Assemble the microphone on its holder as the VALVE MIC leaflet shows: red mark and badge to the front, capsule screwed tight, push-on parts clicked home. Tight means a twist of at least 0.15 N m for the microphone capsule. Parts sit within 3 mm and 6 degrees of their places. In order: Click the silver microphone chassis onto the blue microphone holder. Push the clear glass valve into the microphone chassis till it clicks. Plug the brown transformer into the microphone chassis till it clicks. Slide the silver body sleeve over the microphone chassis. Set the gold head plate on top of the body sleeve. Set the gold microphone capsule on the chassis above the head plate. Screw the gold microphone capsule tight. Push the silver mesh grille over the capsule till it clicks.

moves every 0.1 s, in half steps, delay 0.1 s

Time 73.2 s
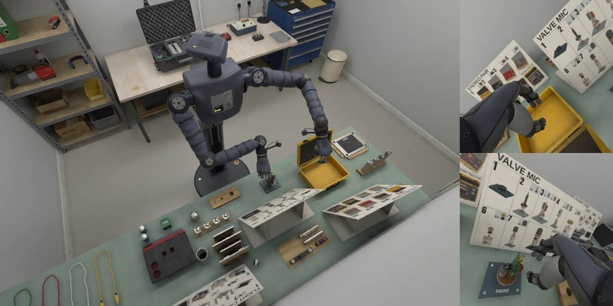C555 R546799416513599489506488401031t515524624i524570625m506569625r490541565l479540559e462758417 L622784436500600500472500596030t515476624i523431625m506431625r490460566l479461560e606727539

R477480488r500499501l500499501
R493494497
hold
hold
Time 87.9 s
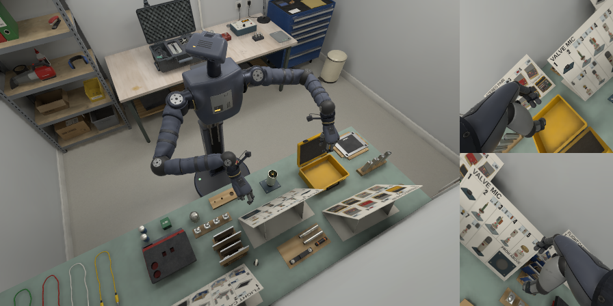C555 R509757367498600498558499419071t515504625i524589626m507590626r490540566l479539559e415721390 L622756436500600500472500596030t515476624i523431625m506431625r490460566l479461560e608719539

hold
hold
hold
hold
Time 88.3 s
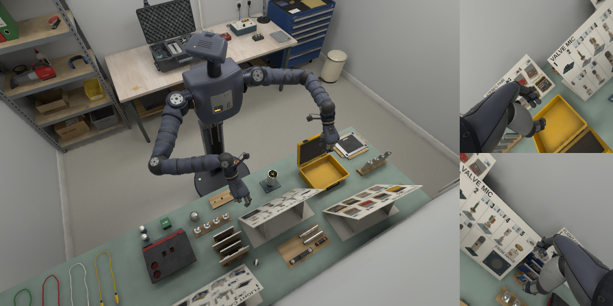C555 R508756366498600498557499418071t515504625i524589626m507590626r490540566l479539559e414720390 L622756436500600500472500596030t515476624i523431625m506431625r490460566l479461560e608719539

hold
B500500497
B500500491
B500500484
B500500478
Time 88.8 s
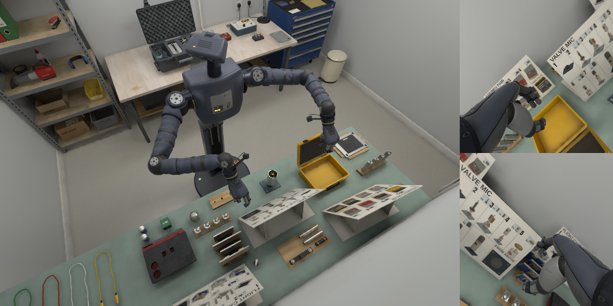C555 R506756365498600498556499417071t515504625i524589626m507590626r490540566l479539559e411720391 L621756434500600500473500596030t515476624i523431625m506431625r490460566l479461560e609719535

R496500498 B500500473
L497500497 B500500467
B500500461
B500500455
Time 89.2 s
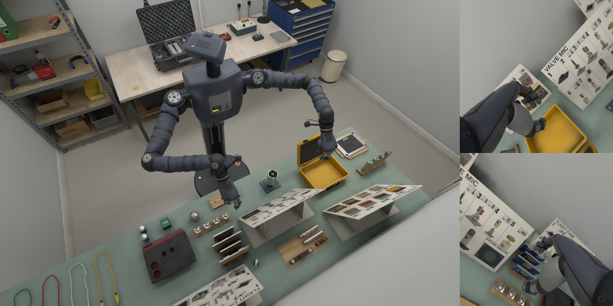C555 R494756363498600498550499413071t515504625i524589626m507590626r490540566l479539559e403720395 L614756423500600500480500598030t515476624i523431625m506431625r490460566l479461560e610719526

R498500499 B500500450
B500500446
B500500441
R497500501 L498498499 B500500437
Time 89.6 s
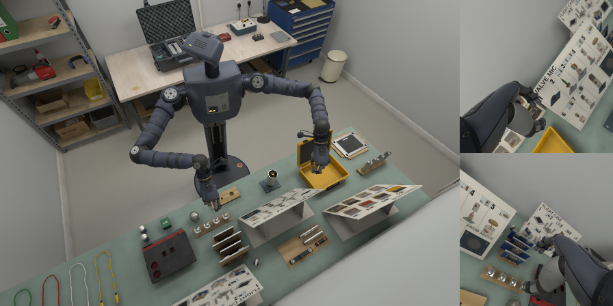C555 R468756361498600498534499406071t515504625i524589626m507590626r490540566l479539559e382720411 L597756399500600500498500600030t515476624i523431625m506431625r490460566l479461560e610719498

L498498499500502500500 B500500433
B500500429
B500500426
B500500423
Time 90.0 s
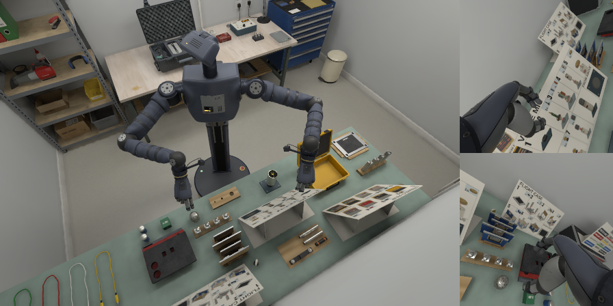C555 R437756365497600499513499401071t515504625i524589626m507590626r490540566l479539559e362720433 L571756375500600500520500598030t515476624i523431625m506431625r490460566l479461560e604719468

B500500421
B500500419
B500500418
R499498502500502500500 L499500502 B500500417
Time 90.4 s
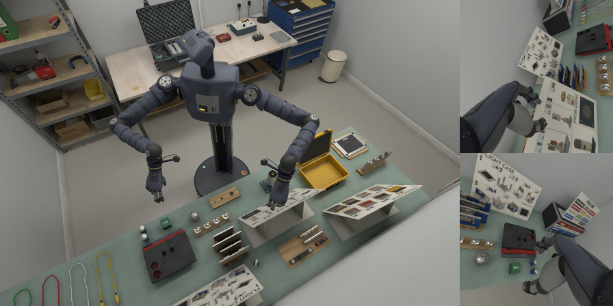C555 R407757376497600500492499400071t515504625i524589626m507590626r490540566l479539559e350720454 L540756357500600500540500592030t515476624i523431625m506431625r490460566l479461560e594719444

B500500416
B500500416
B500500416
B500500417
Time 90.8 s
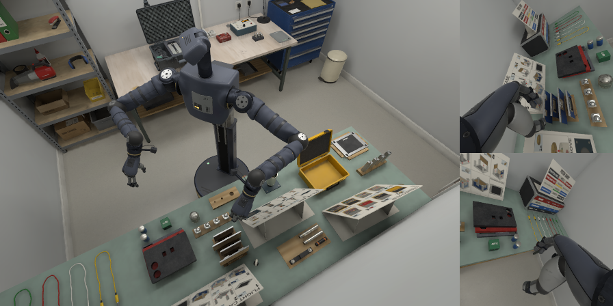C555 R371756400497600500463499407071t515504625i524589626m507590626r490540566l479539559e338720495 L493756344500600500565500576030t515476624i523431625m506431625r490460566l479461560e567719409

B500500418
B500500420
B500500423
B500500426
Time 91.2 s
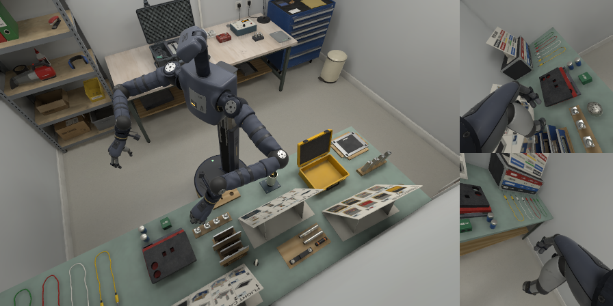C555 R347756428498600501441499419071t515504625i524589626m507590626r490540566l479539559e339720528 L451756344500600500581500558030t515476624i523431625m506431625r490460566l479461560e539719388

B500500429
B500500432
R500500500 B500500436
B500500440
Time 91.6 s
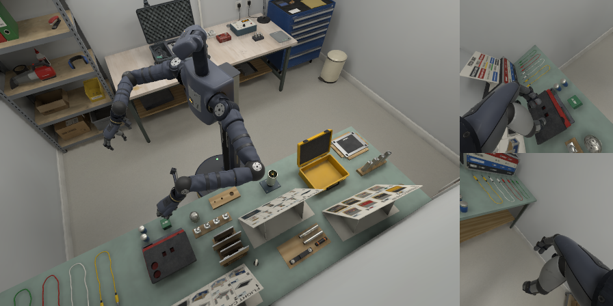C555 R332756457498600502425499434071t515504625i524589626m507590626r490540566l479539559e346720556 L415756352500600500592500539030t515476624i523431625m506431625r490460566l479461560e512719377

B500500445
B500500450
R503500499 L503500499 B500500455
B500500460
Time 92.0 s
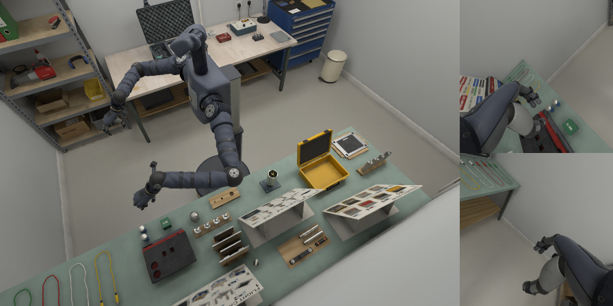C555 R325756480498600502415499447071t515504625i524589626m507590626r490540566l479539559e354720575 L390756363500600500597500523030t515476624i523431625m506431625r490460566l479461560e491719372

B500500466
R501498498 B500500472
L503500499 B500500478
B500500484
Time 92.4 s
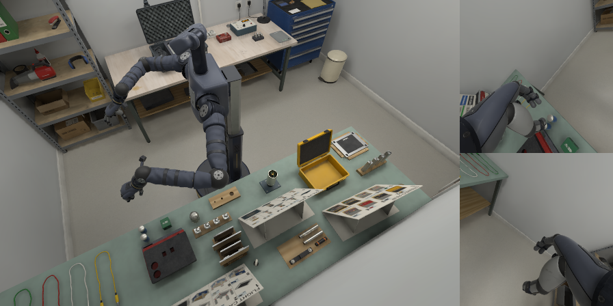C555 R323756495498600502410499456071t515504625i524589626m507590626r490540566l479539559e360720585 L376756372500600500599500514030t515476624i523431625m506431625r490460566l479461560e478719371

R501500498500498500500 B500500490
hold
L501500498 B496500500
B490500501
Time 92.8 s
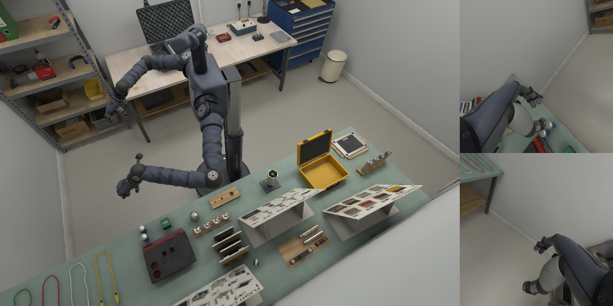C555 R322756498498600502410499457071t515504625i524589626m507590626r490540566l479539559e362720587 L373756374500600500599500511030t515476624i523431625m506431625r490460566l479461560e477719371

L504498500499498502500 B483500500
B476500500
B470500500
B464500500
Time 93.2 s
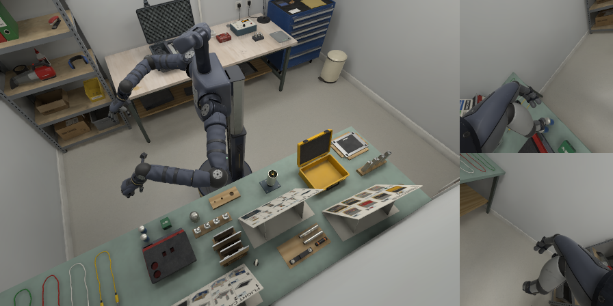C555 R329757500499600502410500457071t515504625i524589626m507590626r490540566l479539559e369720589 L379757376500600500599500512030t515476624i523431625m506431625r490460566l479461560e483719373

B457500500
B452500500
B447500500
B442500500
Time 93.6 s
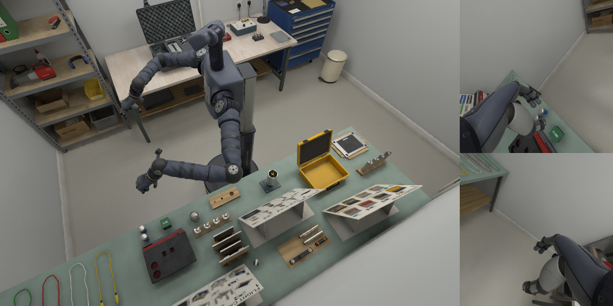C555 R349757507499600502410500457071t515504625i524589626m507590626r490540566l479539559e392720596 L399757382500600500599500512030t515476624i523431625m506431625r490460566l479461560e506719380

B438500500
B435500499
B433500499
B431500499
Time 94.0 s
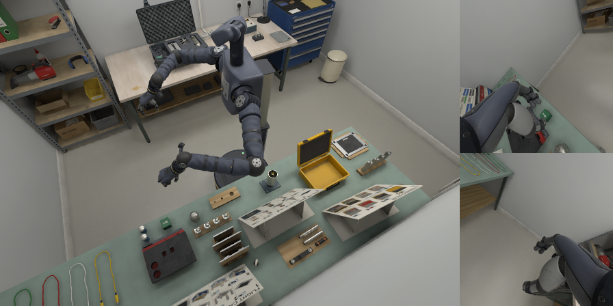C555 R376756515498600502410499457071t515504625i524589626m507590626r490540566l479539559e419720605 L426756391500600500599500512030t515476624i523431625m506431625r490460566l479461560e533719389

B429500500
B429500500
B429500500
B430500500
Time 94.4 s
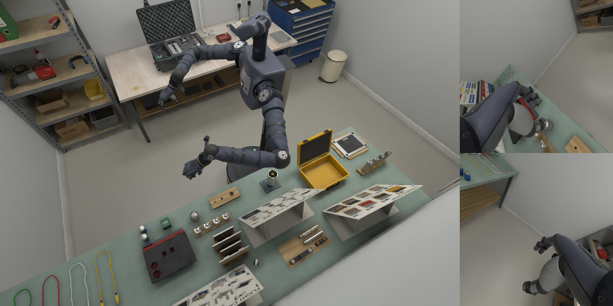C555 R406756525498600502410499457071t515504625i524589626m507590626r490540566l479539559e449720615 L456756400499600500599501512030t515476624i523431625m506431625r490460566l479461560e563719398

B431500500
B433500499
B436500499
B440500499
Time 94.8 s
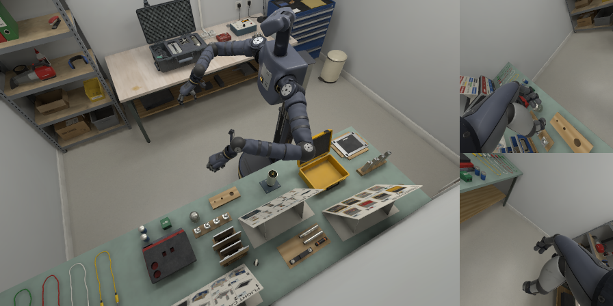C555 R435756534498600502410499457071t515504625i524589626m507590626r490540566l479539559e477720624 L485756410499600500599501512030t515476624i523431625m506431625r490460566l479461560e591719407

B444500500
B449500500
B454500500
B459500500
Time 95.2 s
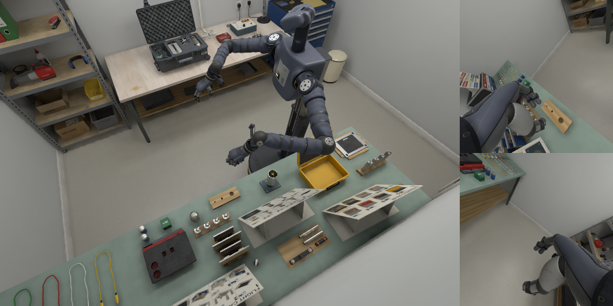C555 R458756542498600502410499457071t515504625i524589626m507590626r490540566l479539559e499720631 L508756417499600500599501512030t515476624i523431625m506431625r490460566l479461560e613719414

B465500500
B472500500
B479500500
B485500500
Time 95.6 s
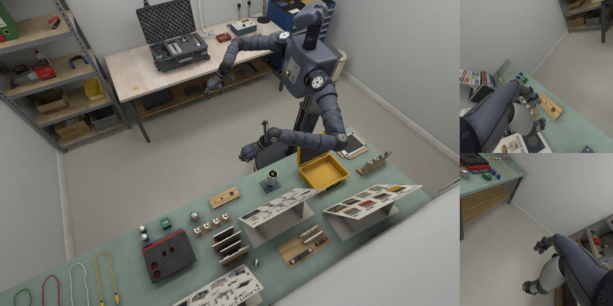C555 R472756546498600502409499457071t515504625i524589626m507590626r490540566l479539559e512720635 L522756422499600500599501512030t515476624i523431625m506431625r490460566l479461560e626719418

B492500500
B498500502
B501500510
B501500521
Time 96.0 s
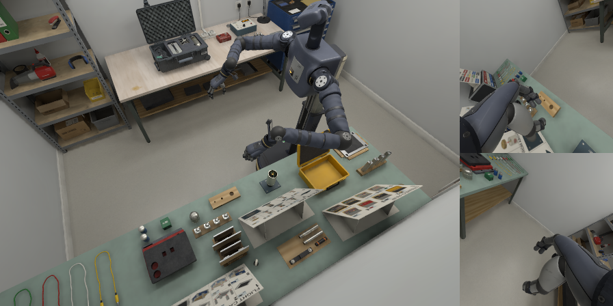C555 R474756546498600502410499457071t515504625i524589626m507590626r490540566l479539559e513720634 L525756422499600500599501512030t515476624i523431625m506431625r490460566l479461560e629719418

R500500496 L501500498 B500500533
R504498495 B500500543
L507498499 B500500551
L505500498 B500500559
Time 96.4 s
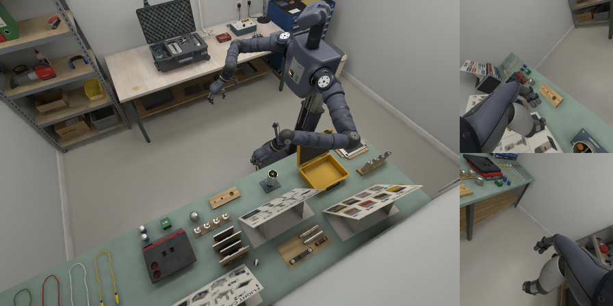C555 R475757533498600502414499449071t515504625i524589626m507590626r490540566l479539559e507720624 L537756414500600499598500521030t515476624i523431625m506431625r490460566l479461560e640719419

R501500498 B500500566
B500500571
B500500574
B500500577
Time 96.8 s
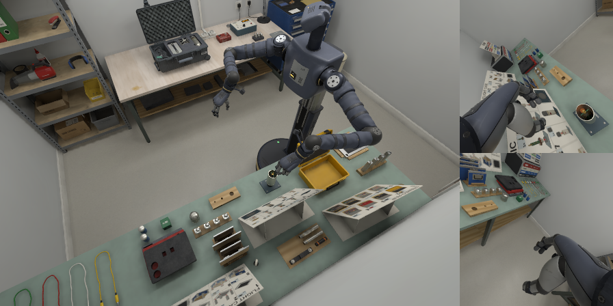C555 R485757500498600501427500431071t515504625i524589626m507590626r490540566l479539559e494720593 L572756398500600500591500542030t515476624i523431625m506431625r490460566l479461560e675719429

B500500578
B500500577
B500500574
B500500570
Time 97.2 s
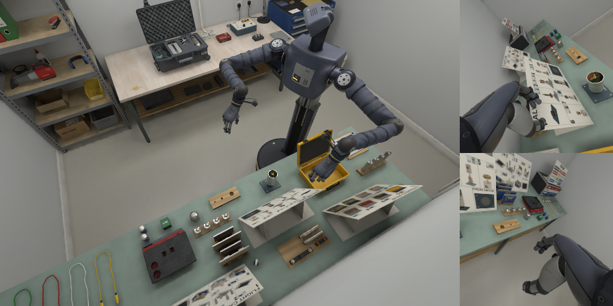C555 R503756469498600501446500416071t515504625i524589626m507590626r490540566l479539559e489720561 L611756390500600500578501562030t515476624i523431625m506431625r490460566l479461560e704719445

B500500565
B500500558
B500500549
R497500501 B500500540
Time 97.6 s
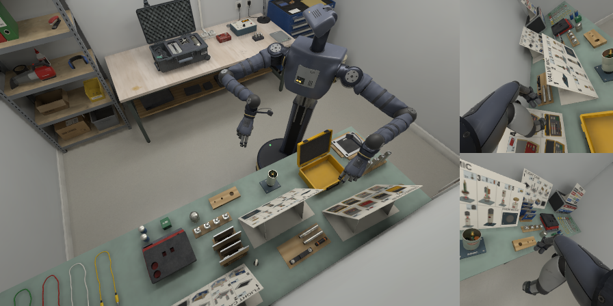C555 R522756448497600501463499407071t515504625i524589626m507590626r490540566l479539559e491720537 L644756391500600499565501576030t515476624i523431625m506431625r490460566l479461560e723719461

L497498501 B500500530
R497500503500500500500 L496498500 B500500520
R497500503 B500500509
L496500500
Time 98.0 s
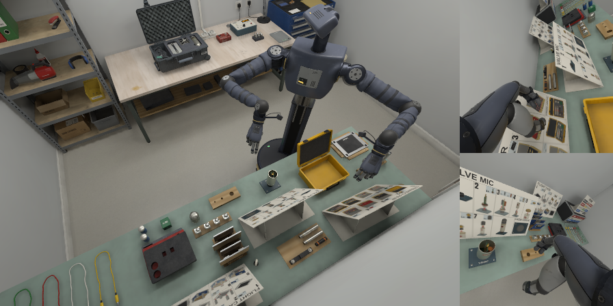C555 R531756441497600500470500405071t515504625i524589626m507590626r490540566l479539559e492720529 L657756394500600499558501581030t515476624i523431625m506431625r490460566l479461560e729719467

R497500501
R497500501
hold
hold
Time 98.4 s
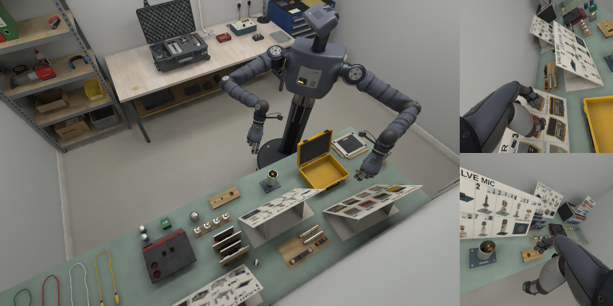C555 R531756440497600500471499404071t515504625i524589626m507590626r490540566l479539559e492720529 L657756394500600499558501581030t515476624i523431625m506431625r490460566l479461560e729719468

hold
Lt500502501i500496501m500502499
Lt499512502i498485502m499514490
Lt499525501i496474501m499523473
